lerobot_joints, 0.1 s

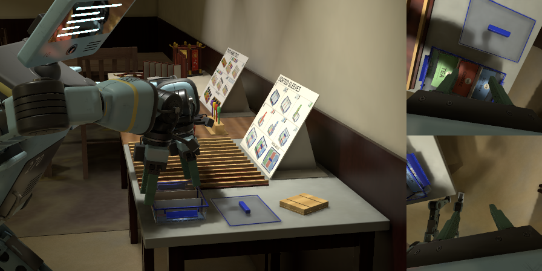R joints 152 42 -113 108 116 -89 40, 459 -218 136, -17 -8 -98, 35 -94 1, 68. L joints 123 19 -84 102 80 -97 108, 515 47 93, 19 5 -98, 45 -89 4, 68. Torso joints 309. Base. Camera 807 -1562 625, -16 96 -25, 99 16 0
{"right_j1.pos": 152.3, "right_j2.pos": 41.7, "right_j3.pos": -113.4, "right_j4.pos": 108.1, "right_j5.pos": 115.8, "right_j6.pos": -89.4, "right_j7.pos": 39.6, "right_grip.pos": 62, "left_j1.pos": 123.2, "left_j2.pos": 19.4, "left_j3.pos": -83.9, "left_j4.pos": 101.5, "left_j5.pos": 79.7, "left_j6.pos": -97.3, "left_j7.pos": 107.8, "left_grip.pos": 62, "t1.pos": 308.8, "forward.pos": 0.0, "left.pos": 0.0, "turn_left.pos": 0.0}

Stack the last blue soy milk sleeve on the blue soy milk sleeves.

{"right_j1.pos": 152.6, "right_j2.pos": 41.8, "right_j3.pos": -113.3, "right_j4.pos": 108.2, "right_j5.pos": 115.9, "right_j6.pos": -89.6, "right_j7.pos": 39.7, "right_grip.pos": 62, "left_j1.pos": 122.6, "left_j2.pos": 30.4, "left_j3.pos": -82.6, "left_j4.pos": 111.4, "left_j5.pos": 81.6, "left_j6.pos": -98.5, "left_j7.pos": 114.4, "left_grip.pos": 62, "t1.pos": 306.9, "forward.pos": 0.1, "left.pos": 0.1, "turn_left.pos": 0.0}
